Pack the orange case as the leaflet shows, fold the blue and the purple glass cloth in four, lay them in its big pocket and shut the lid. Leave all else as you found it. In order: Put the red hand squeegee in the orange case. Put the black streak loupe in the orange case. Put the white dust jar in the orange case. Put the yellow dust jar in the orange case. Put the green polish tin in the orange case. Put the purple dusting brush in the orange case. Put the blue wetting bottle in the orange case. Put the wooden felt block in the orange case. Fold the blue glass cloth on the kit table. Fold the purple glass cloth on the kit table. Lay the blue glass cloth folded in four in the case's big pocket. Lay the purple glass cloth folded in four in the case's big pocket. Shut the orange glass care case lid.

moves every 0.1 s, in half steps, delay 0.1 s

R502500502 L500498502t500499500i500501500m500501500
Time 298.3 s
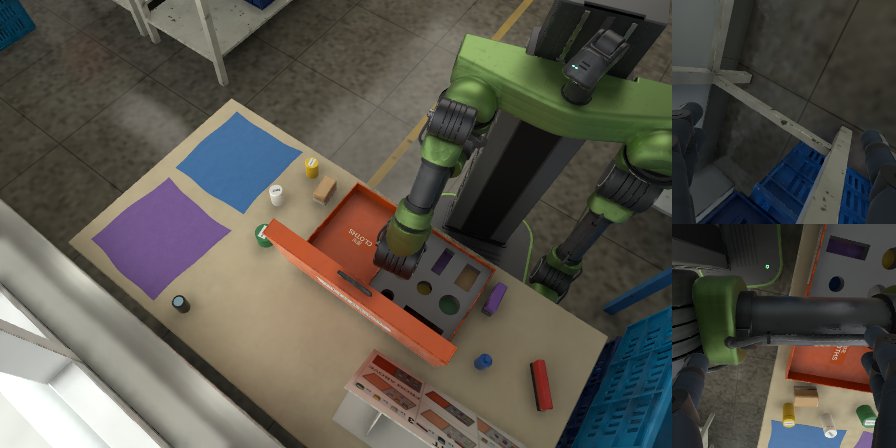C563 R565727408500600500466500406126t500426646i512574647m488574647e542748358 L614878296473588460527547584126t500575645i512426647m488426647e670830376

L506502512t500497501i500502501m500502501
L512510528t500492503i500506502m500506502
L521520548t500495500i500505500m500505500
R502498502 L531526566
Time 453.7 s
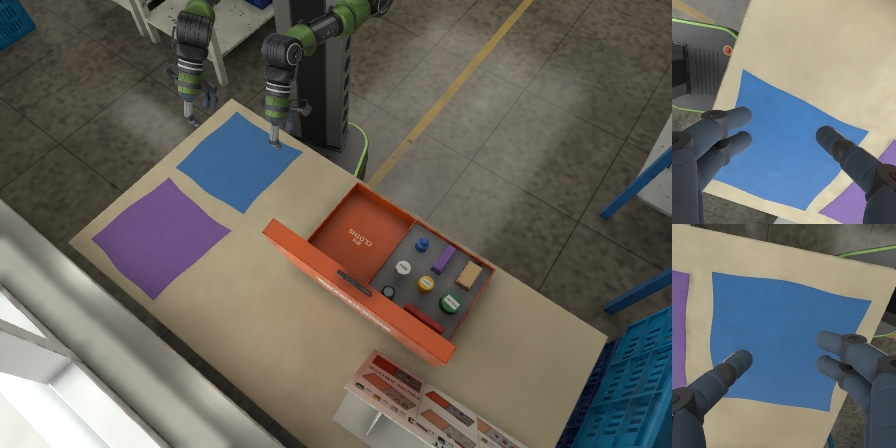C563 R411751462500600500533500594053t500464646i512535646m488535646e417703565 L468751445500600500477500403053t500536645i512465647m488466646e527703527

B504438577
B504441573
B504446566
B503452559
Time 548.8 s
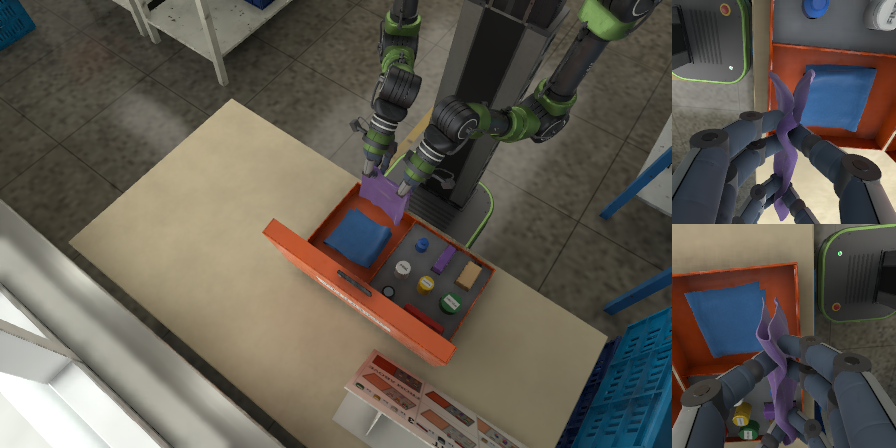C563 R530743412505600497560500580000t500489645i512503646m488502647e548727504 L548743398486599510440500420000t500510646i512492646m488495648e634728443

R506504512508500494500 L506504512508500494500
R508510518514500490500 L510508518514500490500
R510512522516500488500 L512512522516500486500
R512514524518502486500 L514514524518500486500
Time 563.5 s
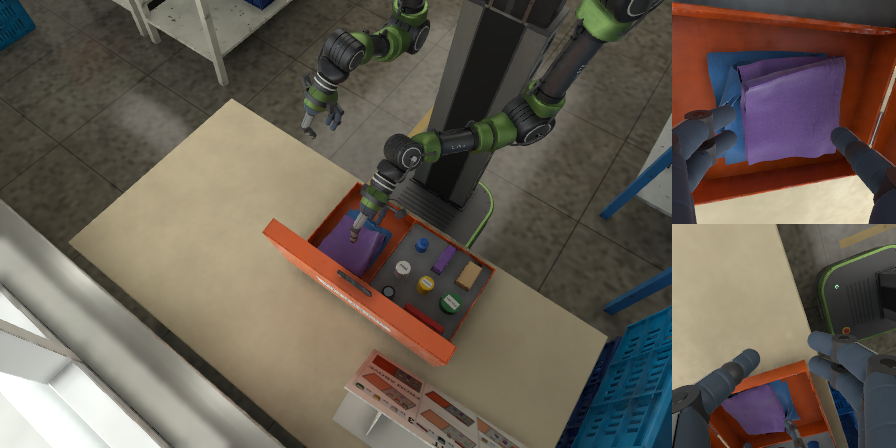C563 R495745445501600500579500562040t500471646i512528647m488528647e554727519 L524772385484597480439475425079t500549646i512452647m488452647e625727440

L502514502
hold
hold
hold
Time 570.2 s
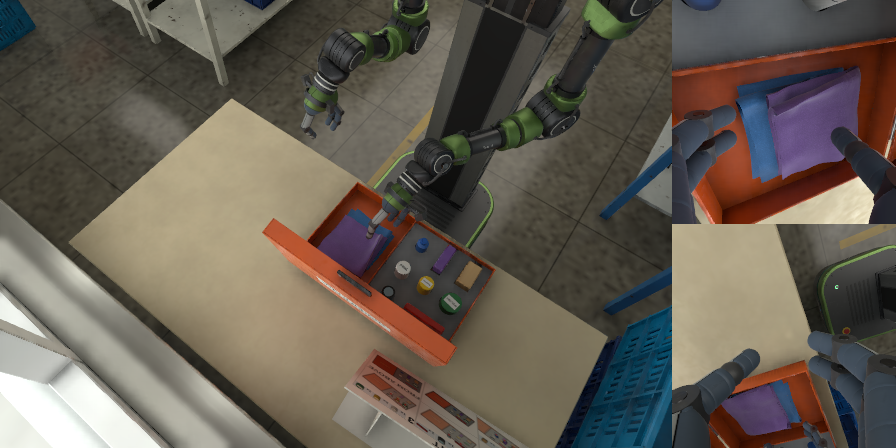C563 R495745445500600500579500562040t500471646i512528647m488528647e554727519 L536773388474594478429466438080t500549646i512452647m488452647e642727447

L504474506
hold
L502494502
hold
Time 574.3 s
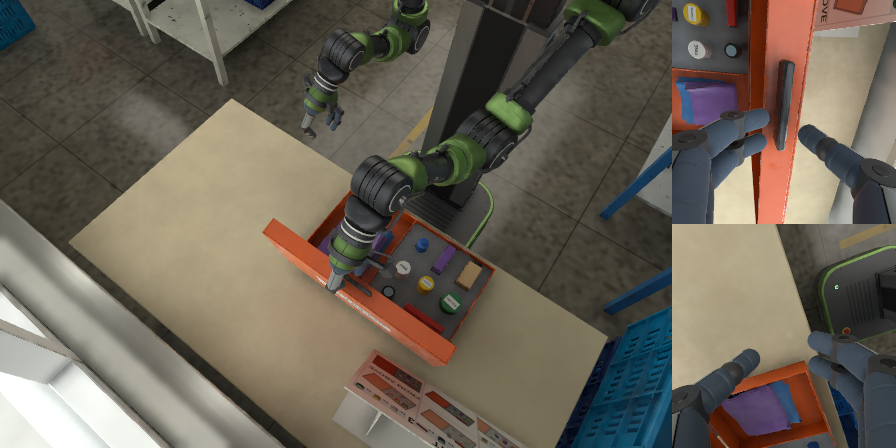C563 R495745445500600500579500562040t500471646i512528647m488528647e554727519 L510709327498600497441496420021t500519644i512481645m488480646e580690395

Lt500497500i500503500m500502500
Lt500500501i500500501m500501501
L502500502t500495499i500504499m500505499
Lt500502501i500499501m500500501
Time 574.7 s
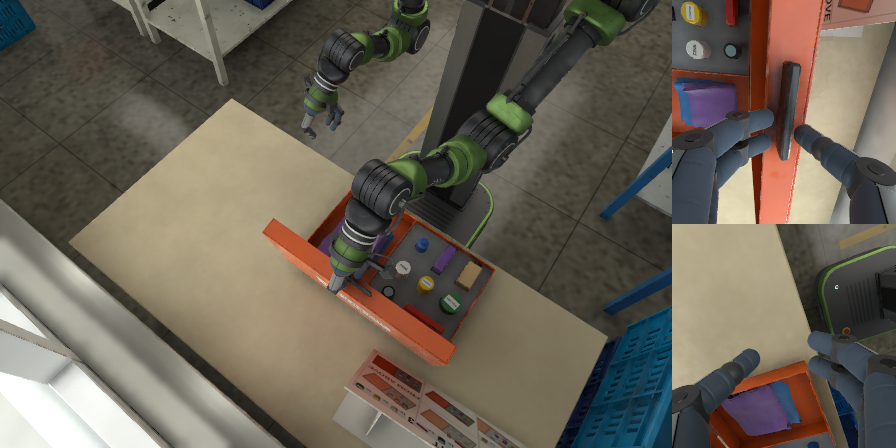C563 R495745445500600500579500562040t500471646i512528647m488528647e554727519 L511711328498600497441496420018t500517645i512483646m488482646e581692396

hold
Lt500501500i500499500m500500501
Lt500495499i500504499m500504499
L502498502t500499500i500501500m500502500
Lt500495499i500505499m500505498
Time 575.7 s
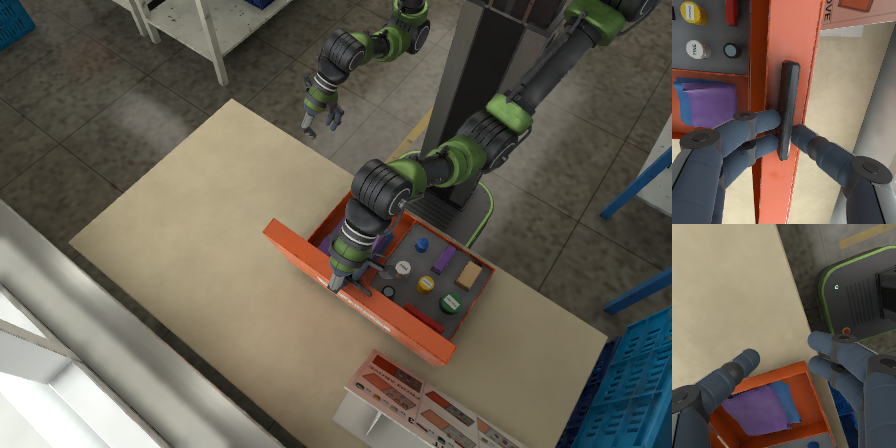C563 R495745445500600500579500562040t500471646i512528647m488528647e554727519 L511711328498600497441496420007t500513644i512489645m488489646e581692396

Li500501500m500502500
hold
Lm500501500
hold
Lt500499500i500500501
L504498504i500499500
L506496508m500500501
L512496514498500502500t500499500i500499500
L516494520494500504500t500500501
L524492528492500506500i500499501m500499500
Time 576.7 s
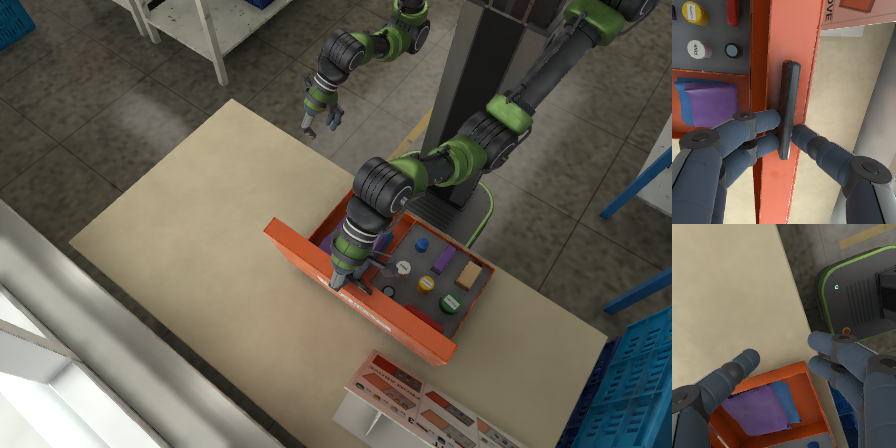C563 R495745445501600500579500562040t500471646i512528647m488528647e554727519 L511711329498600496441496420008t500514645i512488645m488489646e582693396

L527490536490500508500i500499501
L533490545488500510500t500501500i500498501m500497500
L539492553486500512500
L545492559484500512500
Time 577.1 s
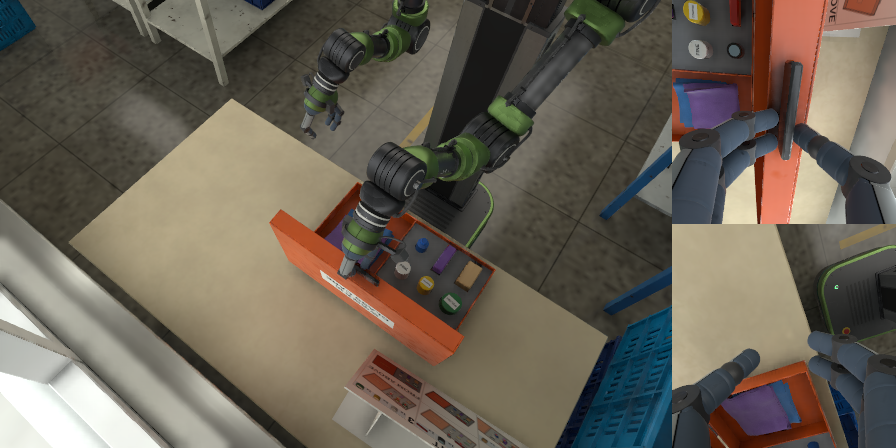C563 R495745445501600500579500562040t500471646i512528647m488528647e554727519 L515710334493599490441488420011t500515646i512487646m488487646e586699401

L551494565482500514500
L553498571480500514500
L555502573480500516500
L555506573480500516500t500499499
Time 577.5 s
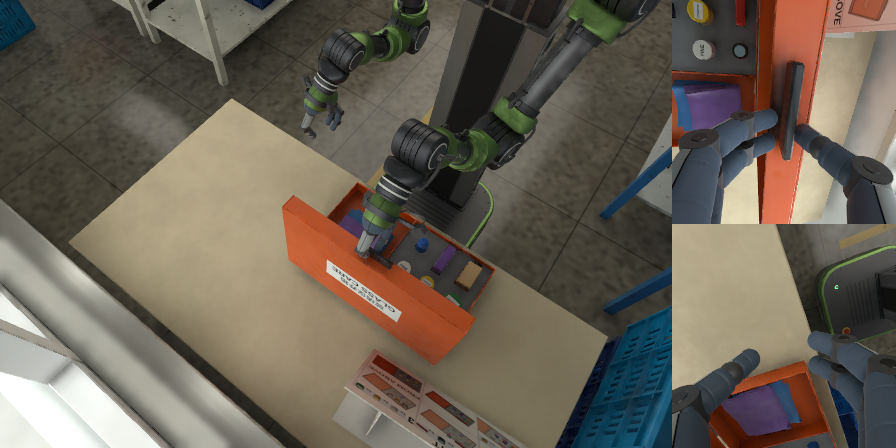C563 R495745445501600500579500562040t500471646i512528647m488528647e554727519 L523709344485597480442475422013t500516646i512486647m488486647e594710410

L555510571480500514500
L553514569480500514500
L551518567480500514500t500499500
L547520563482500514500
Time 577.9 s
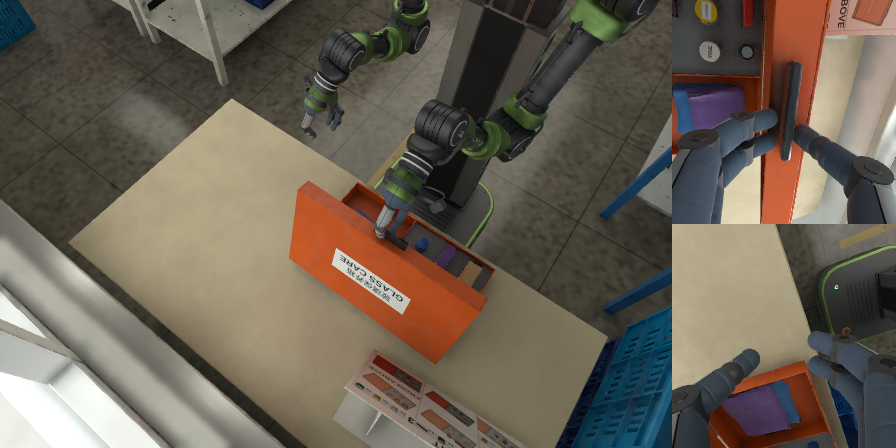C563 R495745445501600500579500562040t500471646i512528647m488528647e554727519 L531711355477592469445462426012t500515645i512486647m488486647e606720422

L543520559484500512500
L539520551486500512500
L533520545486500510500
L529518538488500508500
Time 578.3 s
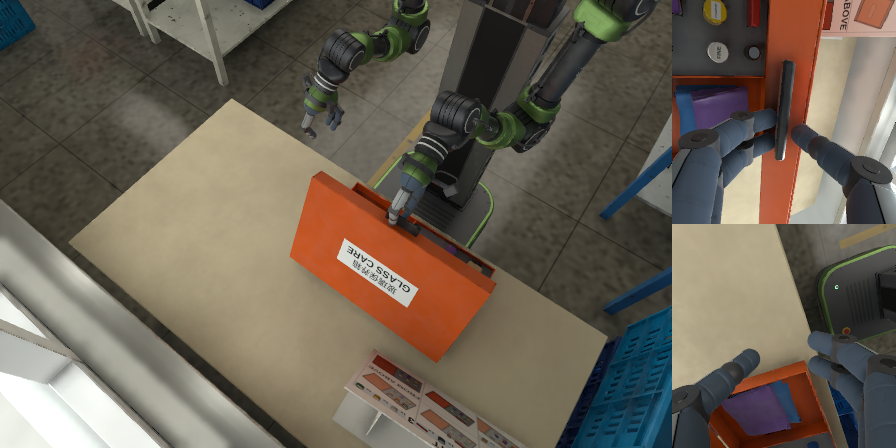C563 R495745445501600500579500562040t500471646i512528647m488528647e554727519 L537714364471587461448451430012t500515645i512486647m488486647e619725434

L523516532490500508500t500501500
L518512524
L512506514496500504500
hold
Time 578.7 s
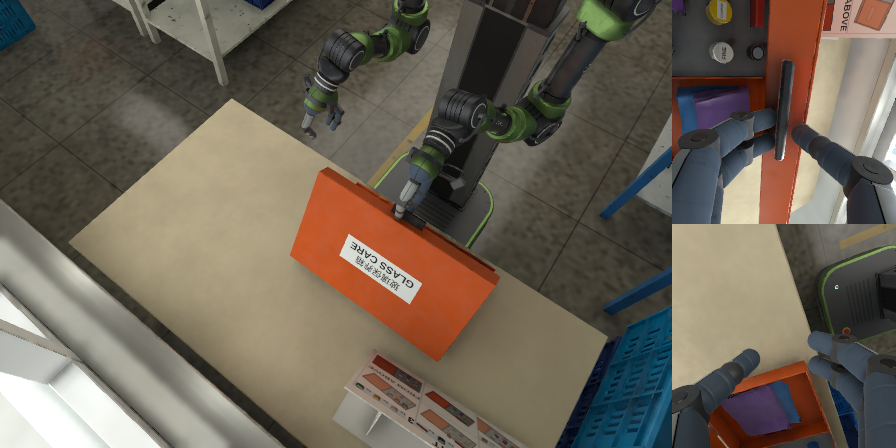C563 R495745445500600500579500562040t500471646i512528647m488528647e554727519 L541716368468584456450446432013t500515645i512486647m488486647e629727440

hold
hold
L506504506498500502500
L510508512496500502500
L518514522494500504500
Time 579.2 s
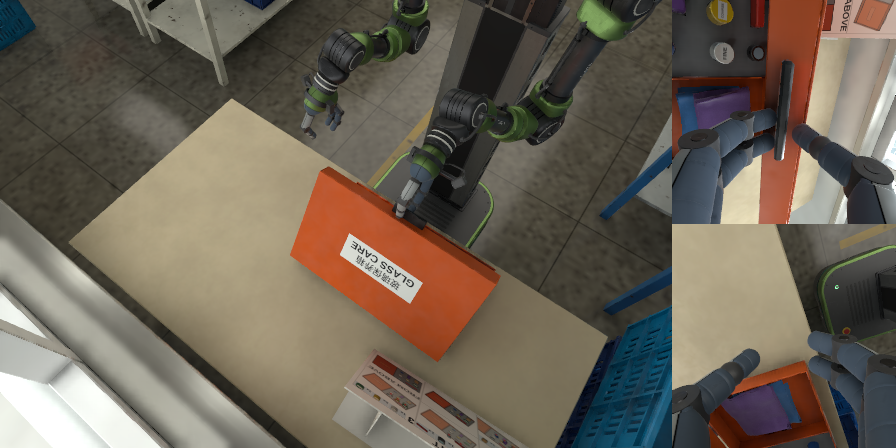C563 R495745445501600500579500562040t500471646i512528647m488528647e554727519 L541717369467583456450445433013t500516645i512486647m488486647e631727441

L522518528492500506500
L527524536488500510500
L529530540486500510500
L531534542486502512500
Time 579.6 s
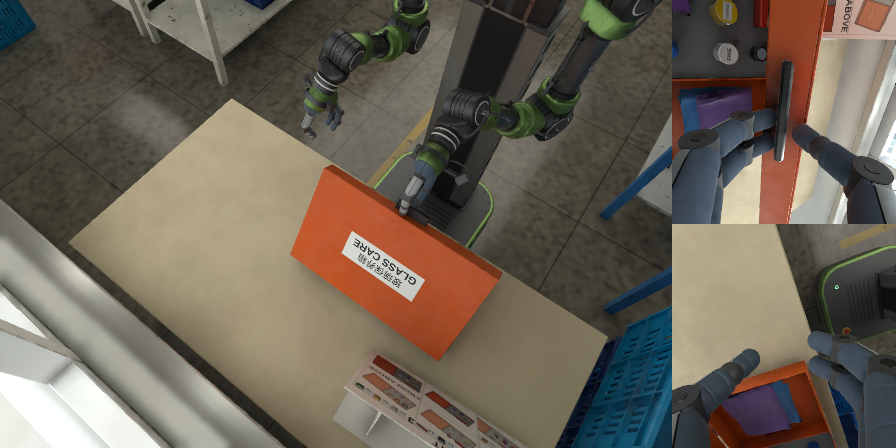C563 R495745445500600500579500562040t500471646i512528647m488528647e554727519 L544719373465581452452441435013t500516645i512486647m488486647e638728445

L531536542486500512500
L531540540484500512500
L529540540484500512500
L529542540484500512500i500501500m500501500
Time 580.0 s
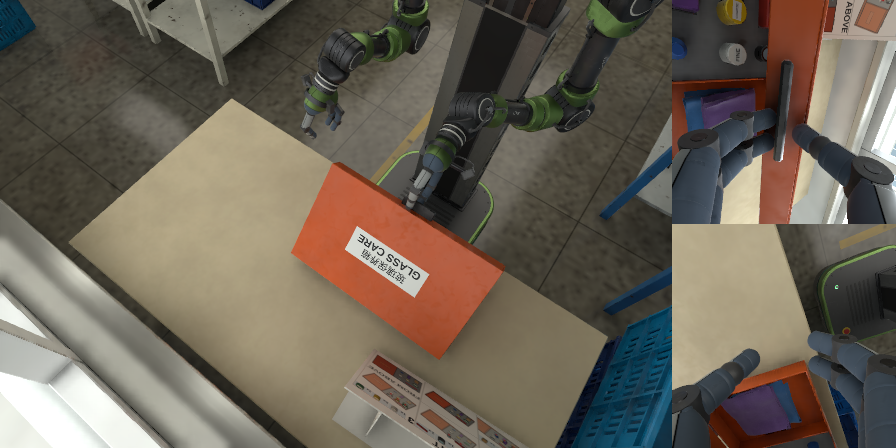C563 R495745445500600500579500562040t500471646i512528647m488528647e554727519 L548725379460574446456433440013t500516645i512485647m488485647e653726451

L529544538486500512500
L527546538486500510500
L527546536484502510500
L525548534484502510500
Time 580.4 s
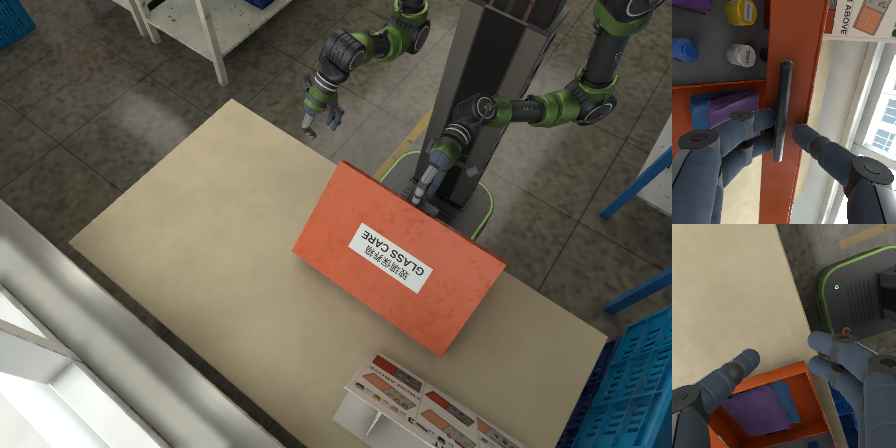C563 R495745445500600500579500562040t500471646i512528647m488528647e554727519 L553732385456567440461426446013t500516645i512485647m488485647e665723454

L523550532484502512500m500502499
L524552530486500512500i500502499
L522552530486500512500
L520552528484500512500
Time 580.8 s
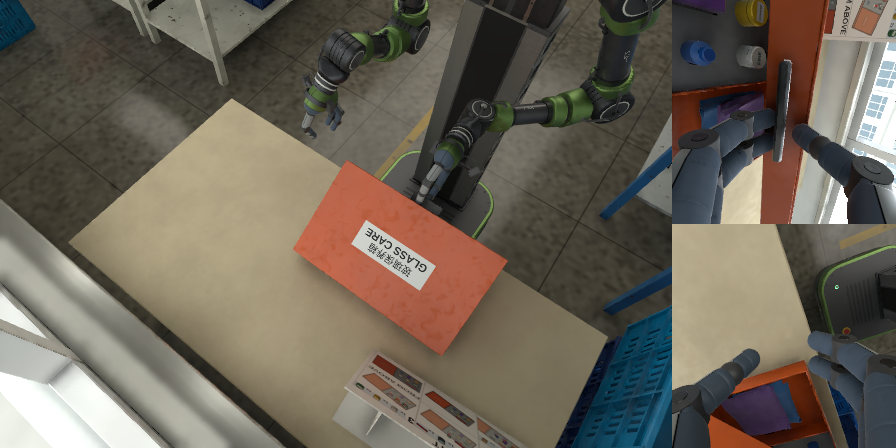C563 R495745445500600500579500562040t500471646i512528647m488528647e554727519 L557740390452559435465419453013t500515645i512485647m488486647e674720453

L520554526484500512500
L518554524484500512500
L516556524486500512500t500500501m500502500
L516558522486500512500
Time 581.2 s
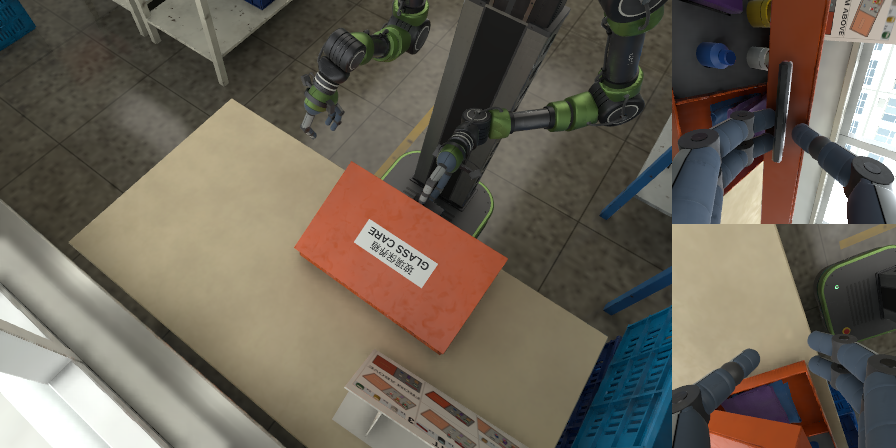C563 R495745445500600500579500562040t500471646i512528647m488528647e554727519 L560748394449550430470413460012t500515645i512486647m488486646e678718449

L514558520486500512500
L512554516486500510500
L508548514488500510500
L506542510490500508500i500502499
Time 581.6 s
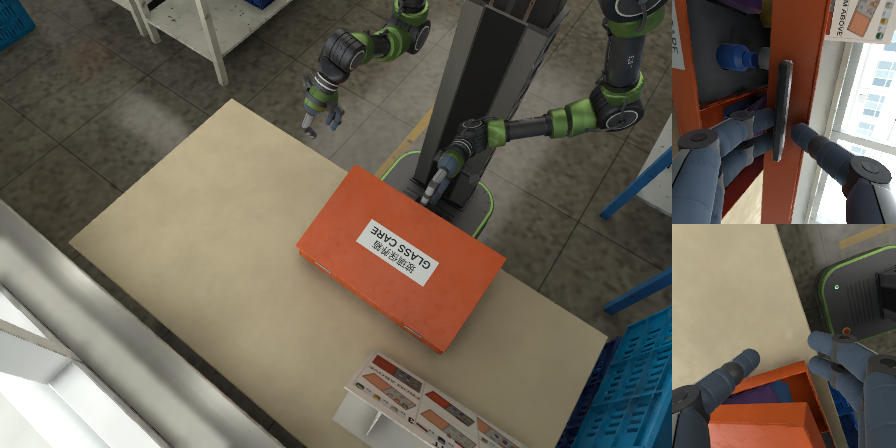C563 R495745445500600500579500562040t500471646i512528647m488528647e554727519 L562757397446540426476408468012t500515646i512485647m488485647e677719445

L504538508492500506500
L504532506494500504500
L502526504494500504500m500503498
Lt500501500i500503499
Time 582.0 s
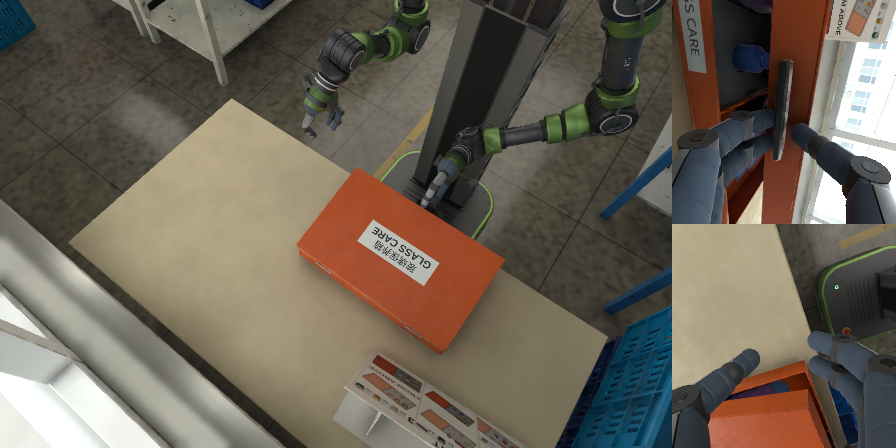C563 R495745445500600500579500562040t500471646i512528647m488528647e554727519 L563764399444534425480406473012t500515646i512485647m488486647e674720443

L500508500
hold
hold
hold
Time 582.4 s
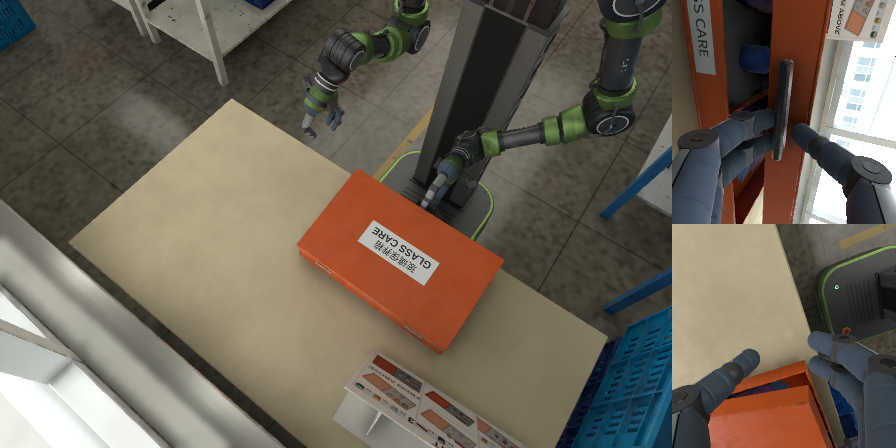C563 R495745445500600500579500562040t500471646i512528647m488528647e554727519 L564766399443532424481405475012t500515645i512486646m488486646e673720443

L500506500498498502500
L500514502496498504500t500501501
L502524502492498506500m500502500
L502530504490500508500
L502532502490500508500
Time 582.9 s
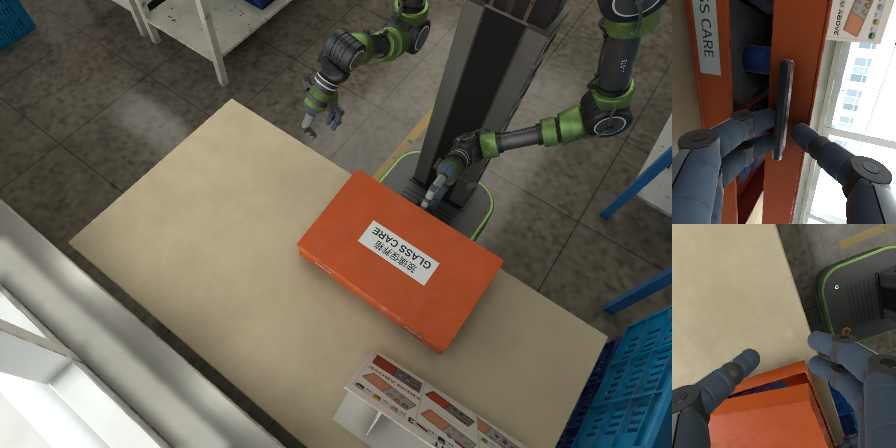C563 R495745445500600500579500562040t500471646i512528647m488528647e554727519 L564768400443529423483404477012t500515645i512486646m488486646e671721443

L502534502490500508500t500502500
L502530502492500506500
L500528502492500506500i500502500
L500524500494498504500i500502500
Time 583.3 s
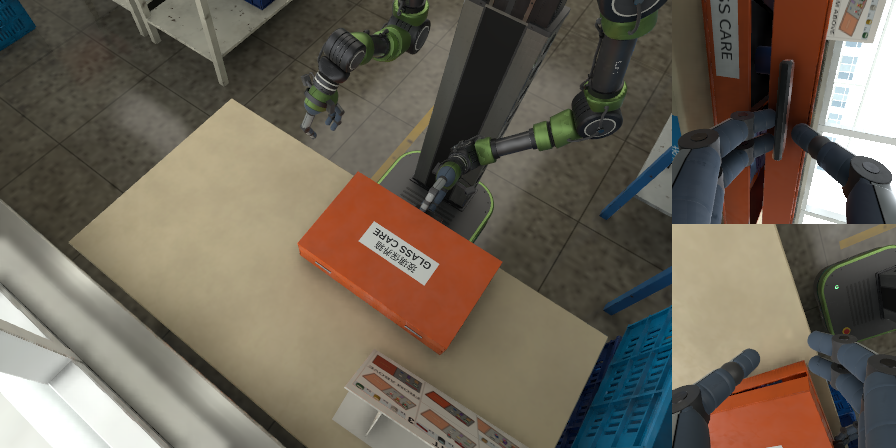C563 R495745445500600500579500562040t500471646i512528647m488528647e554727519 L564773400442522422487402483012t500515645i512486646m488486647e666723443

L500522500494498504500i500500501m500500499
L500518500i500499500m500499500
L500516500496500502500
L500514500t500498500i500499500
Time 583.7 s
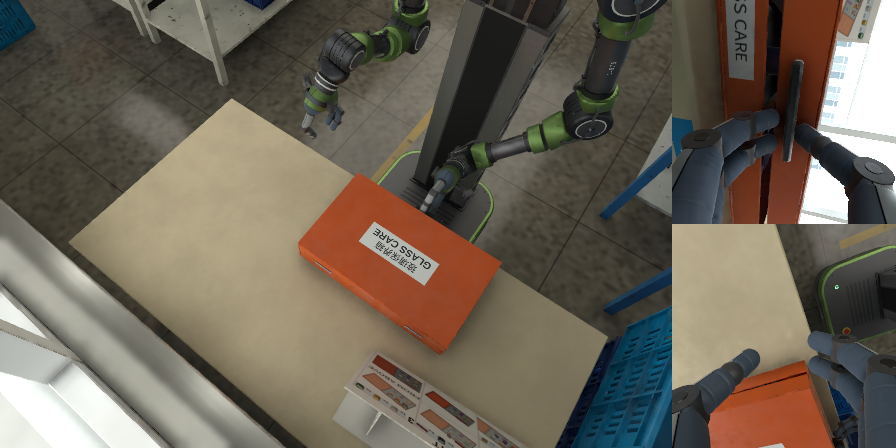C563 R495745445500600500579500562040t500471646i512528647m488528647e554727519 L564776401441517421490401486013t500517646i512487647m488487646e661724443

L500512498
L500510498500500500500t500495499
Lt500494499
Lt500493499
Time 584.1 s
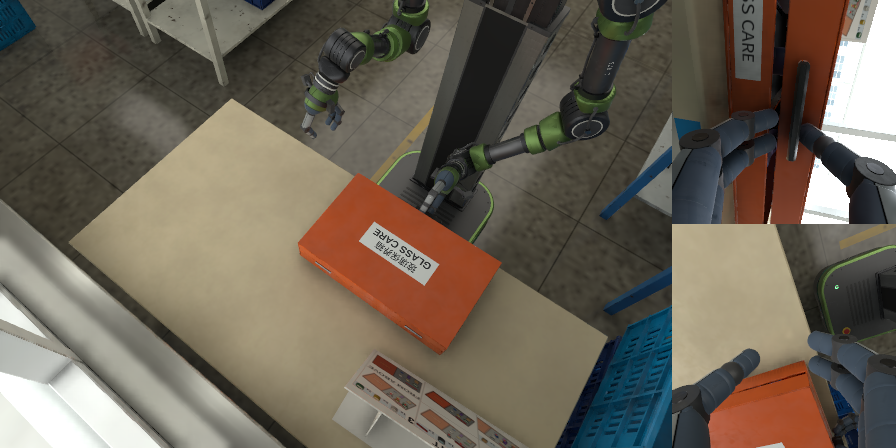C563 R495745446500600500579500562040t500471646i512528647m488528647e554727519 L565777401441515421491401488016t500520647i512487647m488487646e659725443

Lt500492498
Lt500491498
Lt500490497
Lt500489497
L500508498t500489497
L500510498t500489497
L500512498t500488496
L500514498
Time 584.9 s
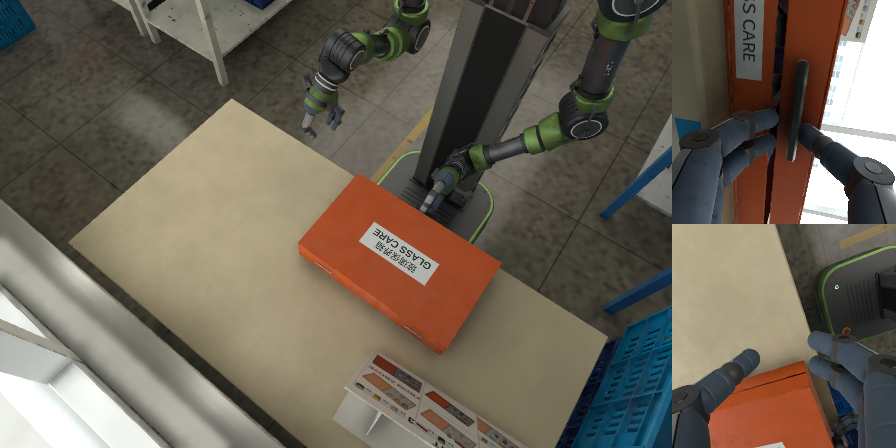C563 R495745446500600500579500562040t500471646i512528647m488528647e554727519 L565777401441515421491401488015t500519647i512486647m488487646e659725443

Lt500487496
L500512498t500487496
hold
Lt500488495
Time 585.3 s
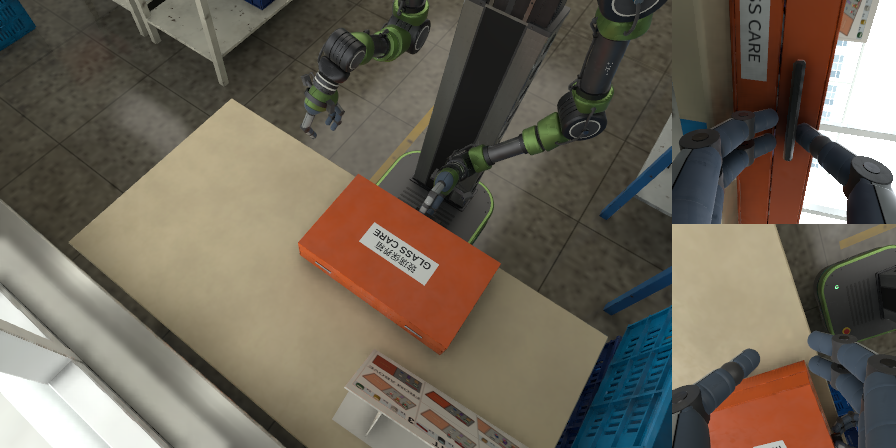C563 R495745445500600500579500562040t500471646i512528647m488528647e554727519 L565779401441515421491401488012t500516646i512486647m488487646e658725443

hold
hold
L502502498
L502498498
L502494500
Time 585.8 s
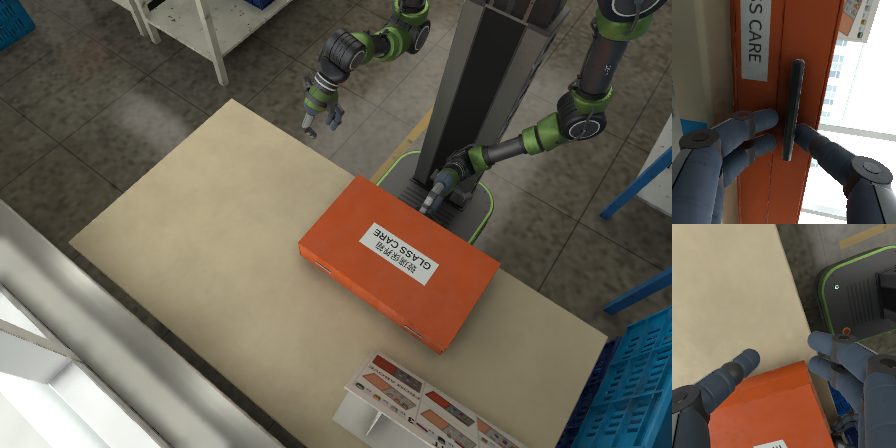C563 R495745445500600500579500562040t500471646i512528647m488528647e554727519 L564779401441515421491401488011t500515645i512486647m488487646e658725443

L502492500t500489496
L502492500
L502494500t500493497
L504494502t500495498
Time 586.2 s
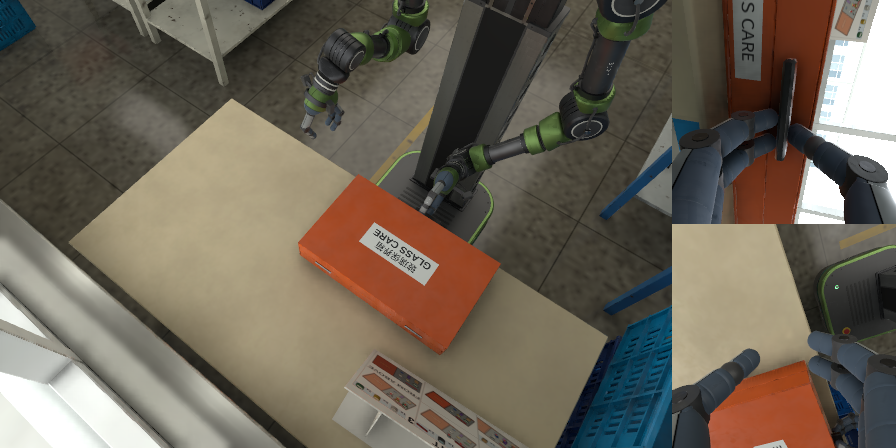C563 R495745445500600500579500562040t500471646i512528647m488528647e554727519 L564777401441515421491401488006t500510644i512486647m488487646e659725443

Lt500497499
Lt500499500
L502498500t500501500
Lt500501500
Lt500502501
Lt500503501
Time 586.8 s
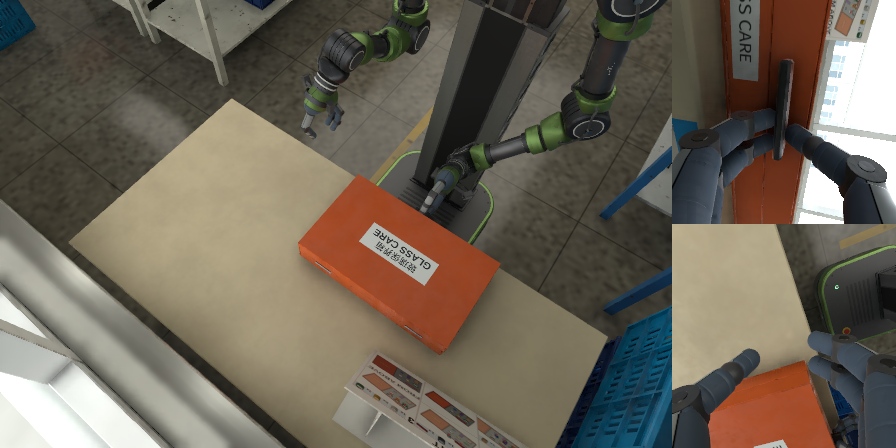C563 R495745445500600500579500562040t500471646i512528647m488528647e554727519 L565777401441516421490401487007t500510644i512486647m488486647e660725443

Lt500505502
hold
L500496502t500503501i500501499
L500494502
hold
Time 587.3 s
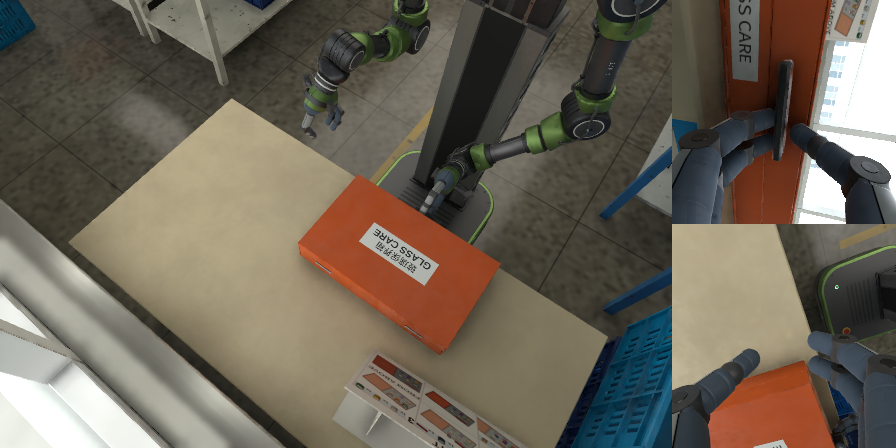C563 R495745445500600500579500562040t500471646i512528647m488528647e554727519 L565777401441516421490401487011t500514645i512486647m488486647e660725443

Lt500502500
hold
Li500503499
Lm500503499
Lt500505501i500499499m500499499
L500502500t500506501
L502504502t500508501i500497499m500497499
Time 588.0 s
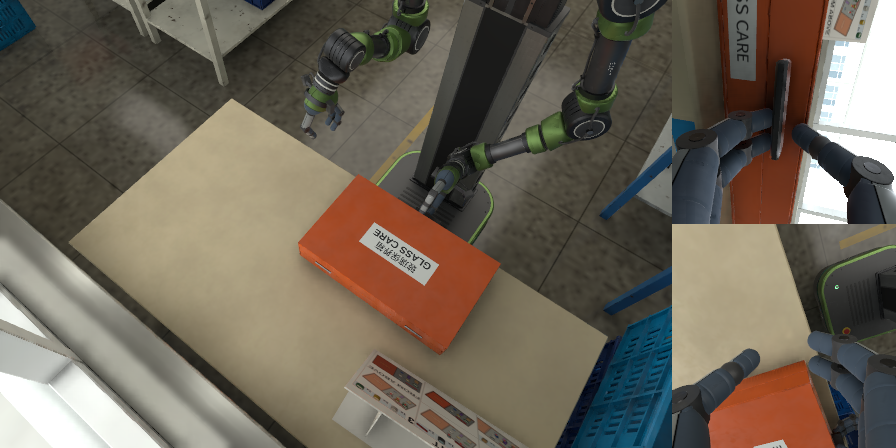C563 R495745445500600500579500562040t500471646i512528647m488528647e554727519 L565776401441516421490401487014t500516645i512484647m488484647e661724443

L510502514t500509501i500496500m500496500
L520496526t500509500i500495500m500495500
L529488536i500495501m500495501
L535478541504500498500i500495500m500495500
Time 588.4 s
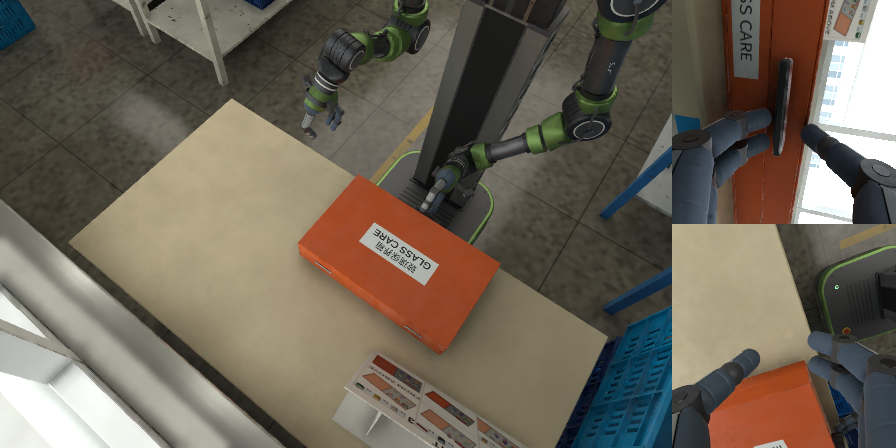C563 R495745445500600500579500562040t500471646i512528647m488528647e554727519 L566776402441516421491401487027t500524646i512480646m488480646e661724442

L531462535508500494500i500496500m500496500
L526446526512500490500t500502500i500495500m500495500
L520436516516498486500m500496500
L516428510520500484500t500504500i500495500m500495500
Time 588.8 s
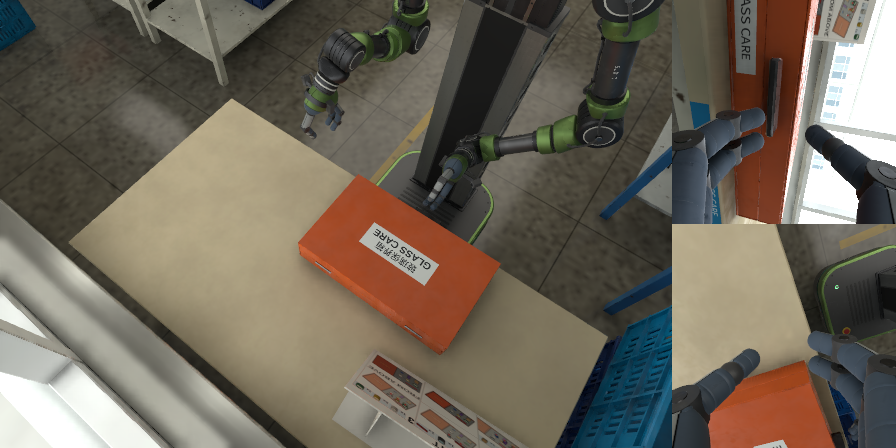C563 R495745445500600500579500562040t500471646i512528647m488528647e554727519 L570771408441520421488402484034t500527645i512475646m488475646e668722435

L514424508520500484500
L514422506520500486500t500504500i500496500m500496500
L512426506518500486500t500503500i500497500m500497500
L512430506518500486500t500503500i500496500m500496500
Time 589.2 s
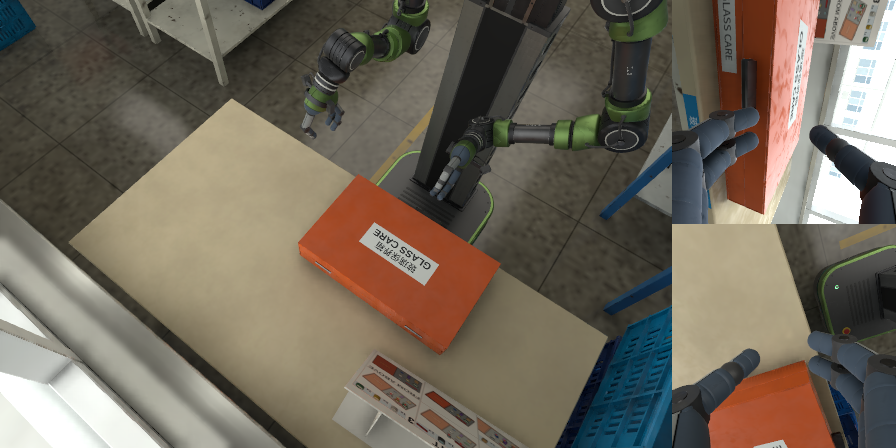C563 R495745445500600500579500562040t500471646i512528647m488528647e554727519 L573760409444534424480406473043t500531645i512471646m488471647e678717428

L510438506516500488500
L508448504514500490500m500498500
L506466504t500501500
hold
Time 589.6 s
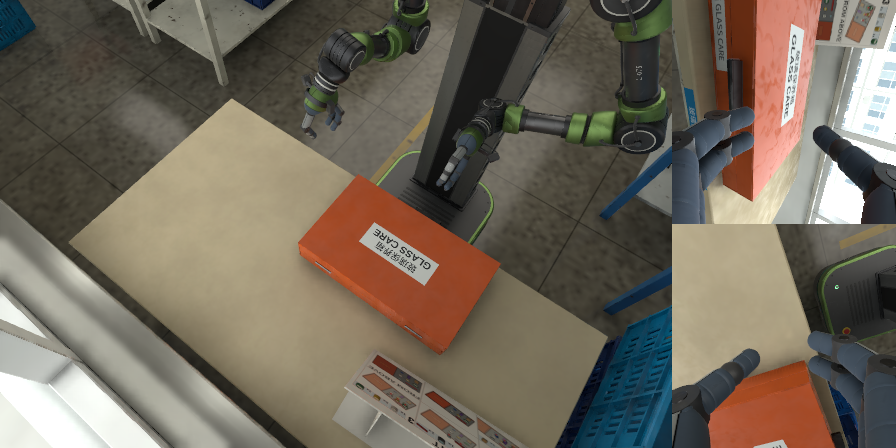C563 R495745445500600500579500562040t500471646i512528647m488528647e554727519 L575750410447545428473411464049t500533645i512467646m488467646e683713424

hold
hold
hold
hold
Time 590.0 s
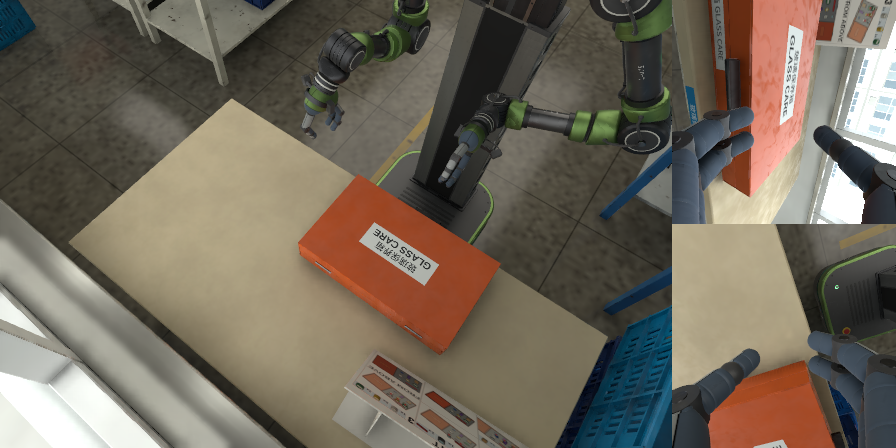C563 R495745445500600500579500562040t500471646i512528647m488528647e554727519 L575748410448547429472412462050t500534645i512467646m488467646e684712424

hold
hold
hold
hold
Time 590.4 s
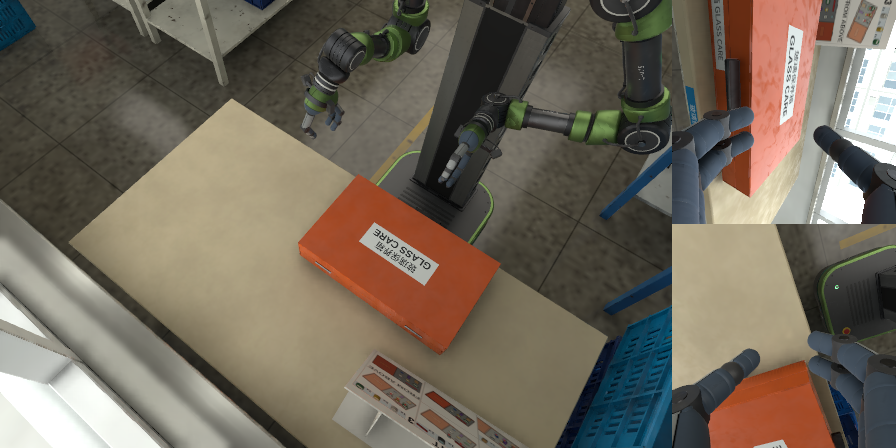C563 R495745445500600500579500562040t500471646i512528647m488528647e554727519 L575748410448547429472412462050t500534645i512467646m488467646e684712424

hold
hold
hold
hold
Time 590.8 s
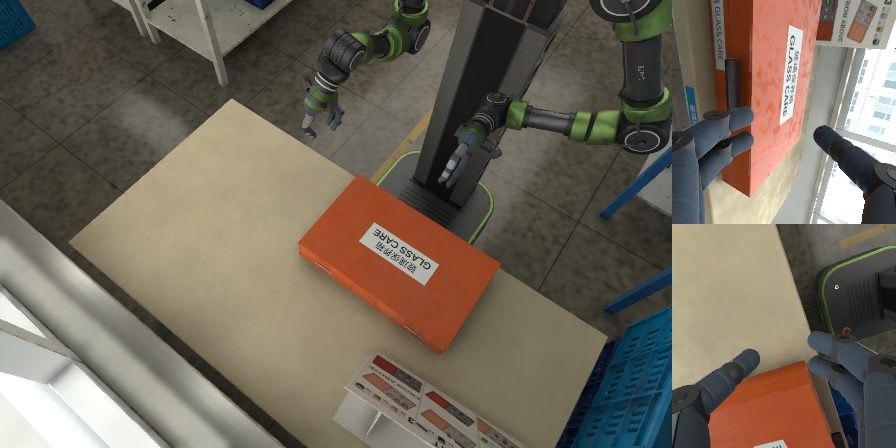C563 R495745445500600500579500562040t500471646i512528647m488528647e554727519 L575748410448547429472412462050t500534645i512467646m488467646e684712424

done
